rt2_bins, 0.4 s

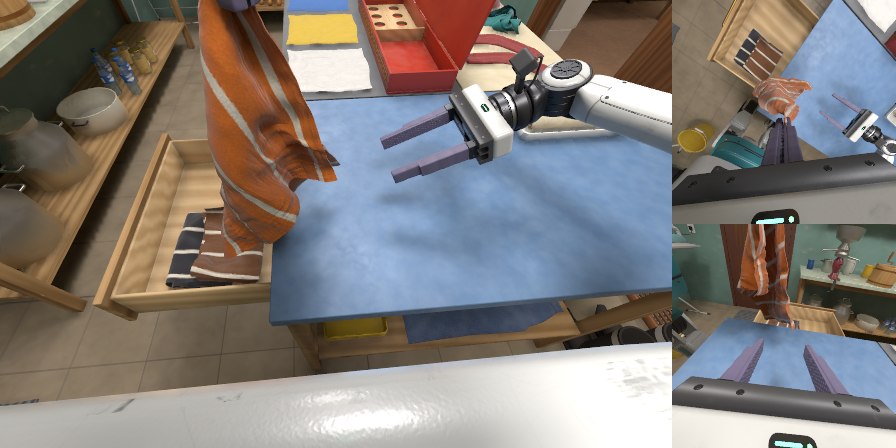R 499 -139 912, -3 91 -42, 100 3 0, 75. L 401 44 1180, 1 -7 -100, 70 -71 6, 2. Base. Head -5 56. Camera 141 -6 1249, 56 -5 -83, -9 -100 0

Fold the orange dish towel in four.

0 135 146 126 128 128 128 107 128 128 128 128 128 128 251 128 128 128 128 128
